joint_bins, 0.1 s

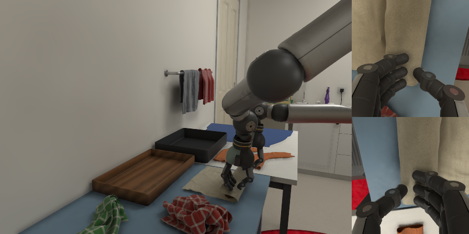R joints -8 -7 -6 101 -3 -86 7, 438 -120 56, 11 14 -98, 99 0 11, 8, tips 0 -14 145, 23 12 146, 0 12 147, -23 11 146. L joints 51 27 -87 90 -61 -35 140, 447 61 55, 11 -13 -99, -99 0 -11, 8, tips 0 13 145, 23 -12 147, 0 -12 147, -23 -12 146. Torso joints 901. Camera 283 869 448, 43 -88 -19, -90 -44 0

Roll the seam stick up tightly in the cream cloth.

126 128 128 130 128 128 128 16 128 128 128 128 128 128 128 128 128 128 128 128 127 129 128 130 128 127 129 15 128 128 128 128 128 128 128 128 128 128 128 128 128
